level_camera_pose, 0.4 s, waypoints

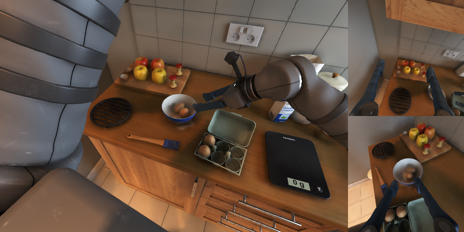R 99 371 406, -56 69 46, 61 -3 79, 49. L -303 83 500, 27 43 86, 96 -1 -29, 124. Camera 1426, 0 73 68, 100 0 0
R525593352444569546561497579049 L424521375527543586596499471124

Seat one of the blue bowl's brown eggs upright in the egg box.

R521606360445571544559495581049
